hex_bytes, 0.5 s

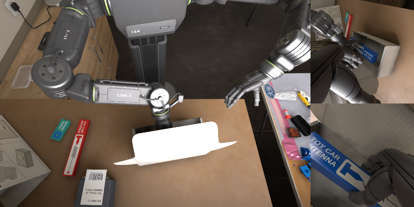R 35 630 177, 10 100 2, 16 1 -99, 38, tips 13 14 105, 17 65 105, 3 65 105, -10 65 102, -23 65 92. L 274 494 250, 7 84 -54, 99 -14 -9, 75, tips 12 4 104, 18 -83 106, 3 -83 106, -11 -83 103, -23 -83 88. Base. Camera 1560, -3 89 46, 100 3 0

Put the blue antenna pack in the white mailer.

7BD81CB2D80280780FB2E7FB73783380386E8137FA8338098028228078008008007FC7F87FF80080080012A800800800800800800800800800800800800800800800800800800
